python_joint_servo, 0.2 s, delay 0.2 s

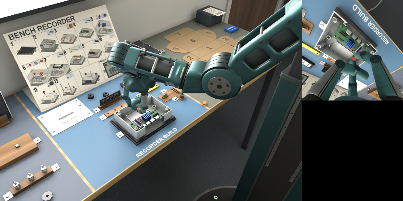R joints 65 29 67 -40 -105 -80, 203 -431 887, 0 -2 -100, 99 13 0, 21, tips 0 28 108, 13 7 153, -13 7 153. Torso joints 773. Base. Camera 646 69 1486, -54 -54 -65, -71 70 1
arm.servo_j([1.143, 0.501, 1.177, -0.695, -1.826, -1.401])
arm.gripper.move(0.021)
arm.move_thumb(0.000, 0.028, 0.108)
arm.move_index(0.013, 0.007, 0.153)
arm.move_middle(-0.013, 0.007, 0.153)
torso.move(0.773)
base.move(0.000, 0.000, 0.000)

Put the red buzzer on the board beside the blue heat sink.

arm.servo_j([1.145, 0.499, 1.181, -0.694, -1.825, -1.403])
arm.gripper.move(0.018)
arm.move_index(0.010, 0.005, 0.151)
arm.move_middle(-0.010, 0.006, 0.152)
base.move(-0.001, 0.000, 0.000)
